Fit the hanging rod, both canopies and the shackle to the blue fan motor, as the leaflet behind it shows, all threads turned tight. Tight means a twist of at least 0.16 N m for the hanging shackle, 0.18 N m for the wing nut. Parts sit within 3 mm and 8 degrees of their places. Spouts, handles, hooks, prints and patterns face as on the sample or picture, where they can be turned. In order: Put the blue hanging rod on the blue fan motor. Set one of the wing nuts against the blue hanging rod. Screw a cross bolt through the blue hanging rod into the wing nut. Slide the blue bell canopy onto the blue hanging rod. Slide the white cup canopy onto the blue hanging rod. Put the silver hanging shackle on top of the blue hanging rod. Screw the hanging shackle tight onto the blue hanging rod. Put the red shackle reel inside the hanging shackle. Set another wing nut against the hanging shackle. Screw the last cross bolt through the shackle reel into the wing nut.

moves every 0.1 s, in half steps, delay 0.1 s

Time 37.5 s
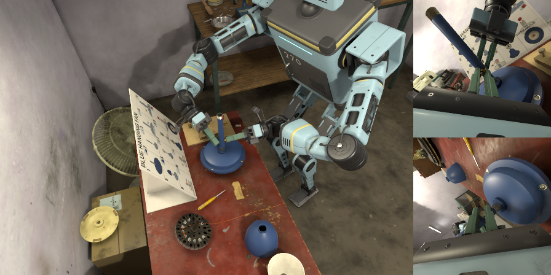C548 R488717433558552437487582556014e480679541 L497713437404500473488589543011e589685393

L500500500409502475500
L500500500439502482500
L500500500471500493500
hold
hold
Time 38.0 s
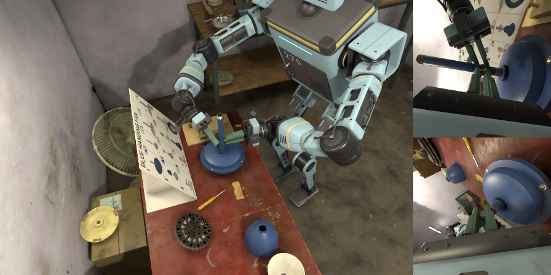C548 R488717433558552437487582556014e480679541 L497713437404499473500600497011e584679393

L500500502529500507524
L500500502560500515500
L502500500589500525500e529538499
L500500498606500531500
L500500500611500533500
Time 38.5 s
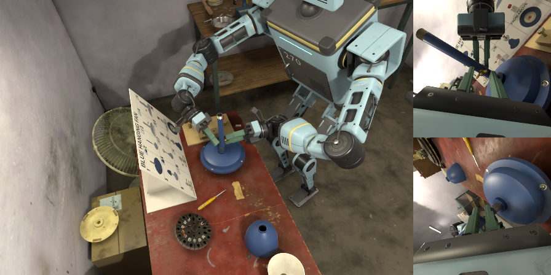C548 R488717433558552437487582556014e480679541 L497713438404500473487589545035e588684392

L500500500614500531500e535544507
L500500500616500532500
L500498500614500531500
L502500500614500531500e533542515
L502500500615500534500
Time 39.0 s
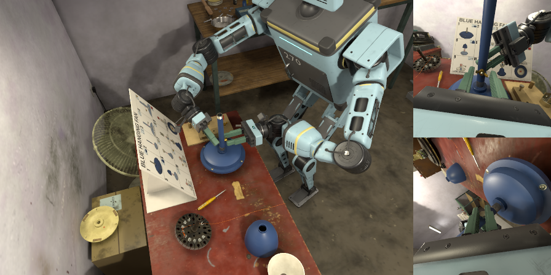C548 R488717433558552437487582556014e480679541 L497713437404500473473499596035e598696395

L500500500613498533500e528540520
L500500500614498531500
L500498500616500532500
L500500500615500534500e530540526
L500500500613500533500
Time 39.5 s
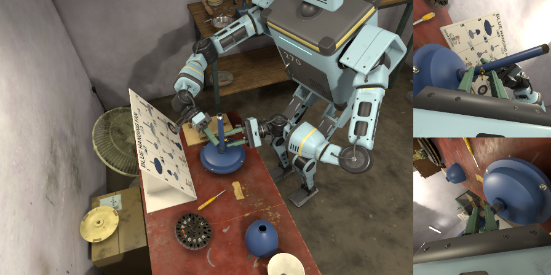C548 R488717433558552437487582556014e480679541 L497713437404499473491406533035e608710402

L500500500614500531500e526538534
L500502500614500531500
L500500500616500532500e526540542
L502500500616498532500
L500500500613498533500e524540552
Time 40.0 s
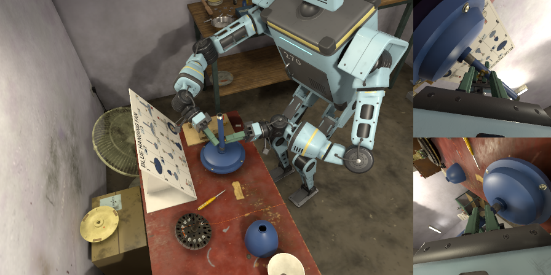C548 R488717433558552437487582556014e480679541 L497713437404499473517420443035e614718410

L500500502613500533500
L500500500613500533500
L502500500614500531500e523538570
L500500500614500531500
L500500500614500531500e514532582
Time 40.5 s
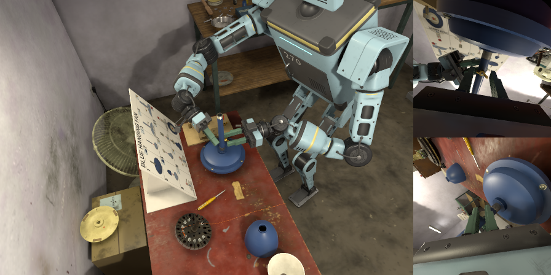C548 R488717433558552437487582556014e480679541 L497713436404499473527516405035e621729426

L500500500614500531500e512528588
L500498500613498533500e508524591
L500500500611498533500
L500502500596500527500
L500500500577500522500
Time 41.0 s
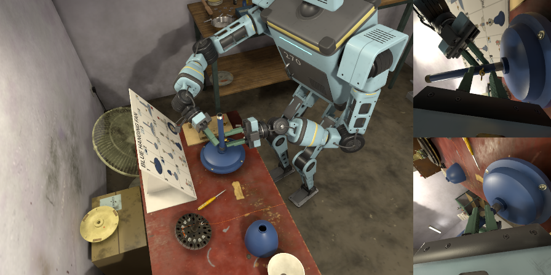C548 R488717433558552437487582556014e480679541 L497713436404499472508595469035e623736449

L500498500544500513500
L500500500515500504500
hold
hold
L500500500498500500465
